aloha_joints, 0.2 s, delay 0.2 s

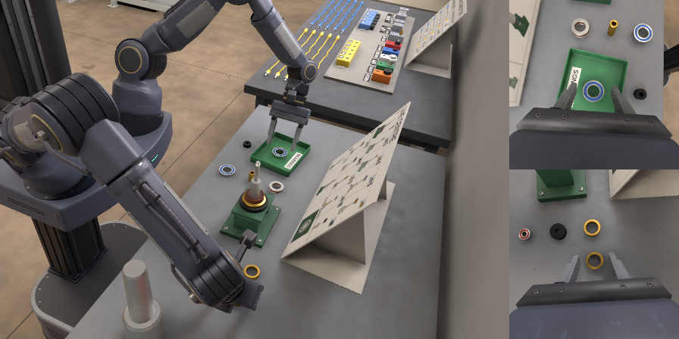R joints 8 52 -11 76 22 56 62, 558 -212 29, 0 50 -86, 100 0 0, 54. L joints 5 44 -32 91 35 61 40, 467 298 45, 0 -50 -87, -100 0 0, 65. Torso joints 482. Base. Camera 715 -659 747, -25 73 -64, 92 38 8
[0.080, 0.760, -0.564, 1.591, 0.615, 1.060, 0.690, 0.59, 0.137, 0.915, -0.188, 1.333, 0.389, 0.981, 1.085, 0.49, 0.482, 0.000, 0.000, 0.000]

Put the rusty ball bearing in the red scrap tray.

[0.080, 0.760, -0.564, 1.591, 0.615, 1.060, 0.690, 0.59, 0.066, 0.798, -0.205, 1.372, 0.370, 1.049, 1.163, 0.59, 0.482, 0.000, 0.000, 0.000]
